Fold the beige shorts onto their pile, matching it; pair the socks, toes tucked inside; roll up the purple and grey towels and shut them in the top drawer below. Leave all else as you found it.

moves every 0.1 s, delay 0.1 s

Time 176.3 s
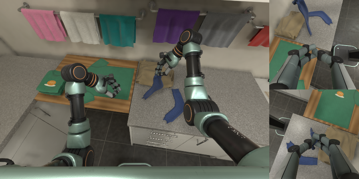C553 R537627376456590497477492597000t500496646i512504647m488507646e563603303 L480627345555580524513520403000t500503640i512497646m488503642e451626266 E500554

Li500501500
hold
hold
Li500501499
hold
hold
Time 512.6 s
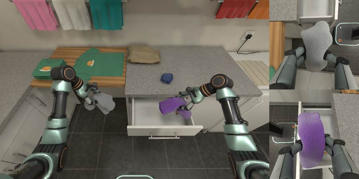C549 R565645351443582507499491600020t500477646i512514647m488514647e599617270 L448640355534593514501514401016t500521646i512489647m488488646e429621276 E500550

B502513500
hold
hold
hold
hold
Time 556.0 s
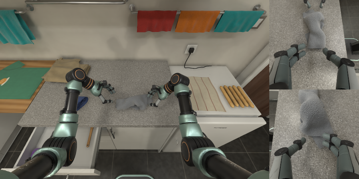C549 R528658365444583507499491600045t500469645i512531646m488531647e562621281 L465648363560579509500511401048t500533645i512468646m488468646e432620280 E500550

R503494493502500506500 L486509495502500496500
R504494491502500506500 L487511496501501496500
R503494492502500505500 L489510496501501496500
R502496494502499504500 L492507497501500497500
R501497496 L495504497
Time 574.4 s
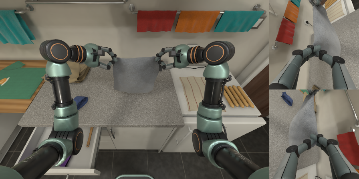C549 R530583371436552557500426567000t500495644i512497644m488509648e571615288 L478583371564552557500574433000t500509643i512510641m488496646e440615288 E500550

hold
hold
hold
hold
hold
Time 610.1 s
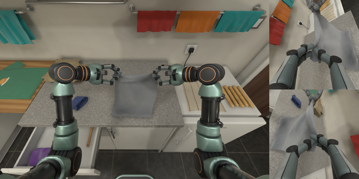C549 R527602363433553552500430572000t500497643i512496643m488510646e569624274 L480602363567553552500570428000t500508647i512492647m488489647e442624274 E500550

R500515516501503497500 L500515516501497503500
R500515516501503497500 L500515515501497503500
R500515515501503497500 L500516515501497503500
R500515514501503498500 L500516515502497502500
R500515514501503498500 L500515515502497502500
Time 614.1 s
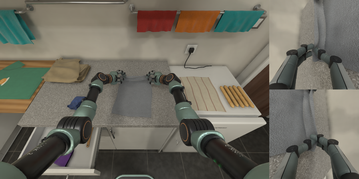C549 R527656414450554568500422562000t500497643i512497643m488510646e559610295 L480656414550554568500578438000t500507646i512492647m488489647e448608296 E500550

R499505493 L499506495
R499505492 L499506494
R500505492 L500505494
R499505491 L499504493499500500500
R499504491499500500500 L499504492
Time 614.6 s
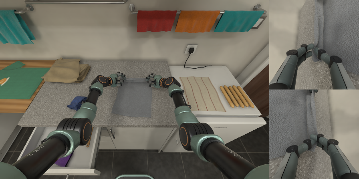C549 R527660411450554568500422562000t500497643i512497643m488510646e559613292 L480659412550554568500578438000t500507646i512492647m488489647e448609294 E500550

R499504490498500500500 L499504492499500501500
R499502491498500500500 L499503492498500501500
R499504490498500500500 L500503491498500500500
R499503491498500500500 L499503491498500500500
R500503490498500500500 L499502491498500500500
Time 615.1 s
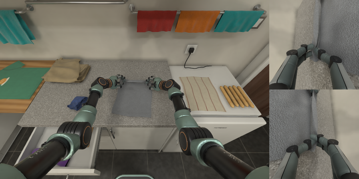C549 R526662406450556566500424565000t500497643i512497643m488510646e558615288 L480662409550556566500576435000t500507646i512492647m488489647e448612291 E500550

R500501491498500500500 L499502491498500500500
R500502492498500500500 L500502492
R499500495 L500500494499500500500
R499500496499500500500
hold
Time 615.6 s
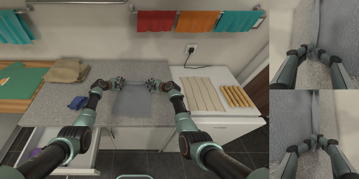C549 R526664403450558564500426567000t500497643i512497643m488510646e558617286 L479663406550558564500574433000t500507646i512492647m488489647e448614289 E500550

hold
hold
R500499497 L500499498
R500499496 L500499497
R500499494 L500499495
R500499493 L500499495
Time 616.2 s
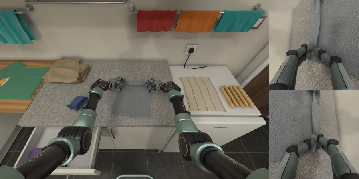C549 R526664402450558564500426567000t500497643i512497643m488510646e558618285 L479664405550558564500574433000t500507646i512492647m488489647e448615288 E500550

R500499493 L500499496
R500499495 L500499497
hold
hold
hold
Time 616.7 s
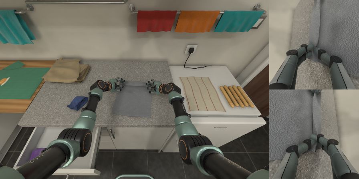C549 R526664400450558564500426567000t500497643i512497643m488510646e558619283 L479664404550558564500574433000t500507646i512492647m488489647e448615288 E500550

R500497499t500521486i500488492m500479489 L500498499t500470481i500523487m500523489
R500496500t500508495i500500498m500489495 L500496500499500500500t500485490i500511493m500512494
R500496500499500500500t500492501i500514502m500501499 Lt500503497i500497498m500500499
R500496501t500486502i500518503m500505500 L500496500499500500500t500509499i500493499m500495500
R500497500499500500500t500485503m500506500 L500497500t500510500i500492501m500494501
R500497499499500500500t500489502m500506501 L500496500499500500500i500493501
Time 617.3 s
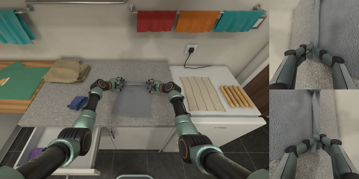C549 R526663401450559564500426568007t500488644i512510645m488513646e558618284 L479663404550559564500573432009t500513645i512488646m488487646e448615289 E500550

R500498497497500500500t500497501m500502501 L500497497497500500500t500503500i500497500m500498500
R500499494495500500500 L500498494495500500500
R500499493493500500500m500499500 L500499492493500500500t500499500i500501500
R500499492493500500500t500501500 L500500492493500500500
R500499493493500500500 L500499493493500500500
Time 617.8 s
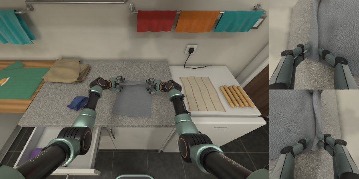C549 R526663399450564559500432574017t500482646i512516646m488517647e558618285 L479663403550564559500568426017t500518645i512484646m488484646e448614289 E500550

R500500492493500500500 L500500493493500500500
R500500493493500500500 L500499493493500500500
R500500493493500500500 L500500492493500500500
R500499493494500500500 L500499492494500500500
R500500492494500500500 L500500492494500500500
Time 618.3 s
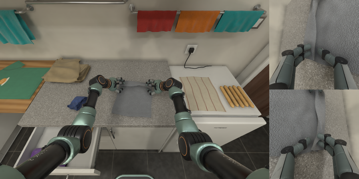C549 R526663396450570550500442581016t500483646i512516646m488517647e558617286 L479663399550570550500558418016t500517645i512484647m488484647e448613290 E500550

R500500492493500500500 L500500492493500500500
R500500493493500500500 L500500493493500500500
hold
hold
R500499498
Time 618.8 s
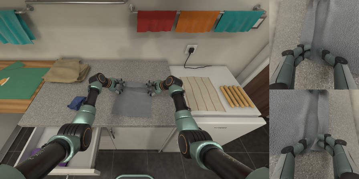C549 R526664393450575543500450587016t500483645i512516646m488517647e558616287 L479664396550575544501550413016t500517645i512484647m488484647e448612291 E500550

hold
Rt500499500
R500498499t500495500i500504500m500503500 L500498498t500504500i500495500m500496500
R500494497t500490500i500507500m500506500 L500494497t500507500i500493500m500493500
R500489495t500489500 L500489495
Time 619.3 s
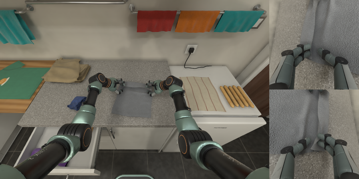C549 R526663392450575543500450587022t500480645i512519646m488519647e558617287 L479663396550575544501550413023t500521645i512481647m488481647e448613291 E500550

R500486492499500500500t500493500 L500485492499500501500
R500484489497500500500t500499500 L500484489497500501500
R499486490493500500500t500502500 L501487489493500501500
R499490492489500500500t500503500 L500490491490500501500
R499492493488500500500 L500491493488500501500
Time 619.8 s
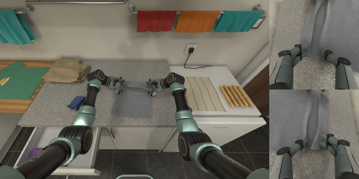C549 R526657389450579537500458591031t500475645i512523646m488523647e558616288 L480657392549579537500542409030t500524645i512477647m488477647e449613291 E500550

R499492491487500499500 L500492491487500501500
R499491489487500499500 L501491489487500502500
R499490488487500500500 L501491487487500502500
R499491486487500500500 L501490485487500502500
R499491487487500500500 L501491485487499501500
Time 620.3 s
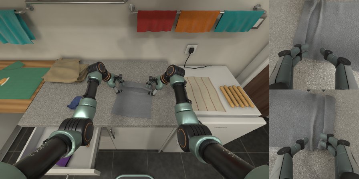C549 R525653383451585518500480598030t500476645i512523646m488523647e557612293 L480653386546587518500520402030t500524645i512477647m488477647e450608296 E500550

R498493489489500500500 L501493488489499501500
R499494492493500500500 L501495492493500501500
L500496494
L500497497499500500500
hold
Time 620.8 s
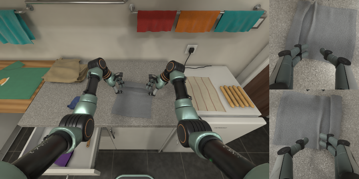C549 R525652379451587508500491600030t500476645i512523646m488523647e557610295 L480651382545589508501509400030t500524645i512477647m488477647e450606297 E500550

L500499499
hold
B507500500
B519500499
B533500499
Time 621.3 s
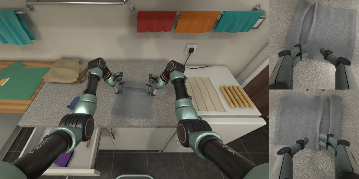C549 R525651380451587509500490600030t500476645i512523646m488523647e557610298 L480651383545589509501509400030t500524645i512477647m488477647e450606300 E500550

R500502504 B543500499
B549500498
B549500498
B543500498
B532500499
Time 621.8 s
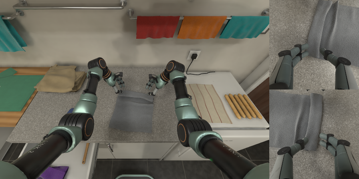C549 R525652378451587507500492600030t500476645i512523646m488523647e557610293 L480652381545589507501508400030t500524645i512477647m488477647e450606295 E500550

B520500499
hold
R500497495500500500500
hold
R500499500
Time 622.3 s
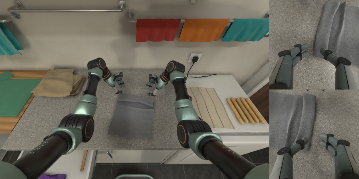C549 R525651379451587508500491600030t500476645i512523646m488523647e557610296 L480651382545589508501509400030t500524645i512477647m488477647e450607298 E500550

hold
hold
hold
hold
hold
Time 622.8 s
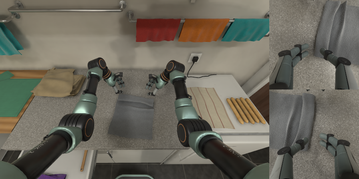C549 R525652379451587508500492600030t500476645i512523646m488523647e557610295 L480651382545589508501509400030t500524645i512477647m488477647e450606297 E500550

hold
R500502498 L500502499
R500505497499500499500 L500505500499500500500
R501509494498500499500 L500509500498500501500
R500510492498500499500 L500510500498500501500
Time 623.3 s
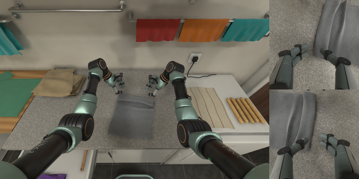C549 R525654378452587506500493600030t500476645i512523646m488523647e557610295 L480653382545589507501507400030t500524645i512477647m488477647e450605298 E500550

R501512492498499499500 L500512499498500501500
R500511492498499499500 L500512499498500500500
R500512494497500498500 L499512500497499501500
R500513495497500498500 L499512500497499501500
R500512497 L500513499
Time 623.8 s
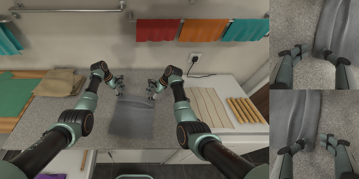C549 R525660375454589502499497600030t500476645i512523646m488523647e556611294 L480660383544590503501502400030t500524645i512477647m488477647e450602302 E500550

R501513498 L500513498
R501510498 L500510498
R500506499 L500506498500500500500
R500503499
hold
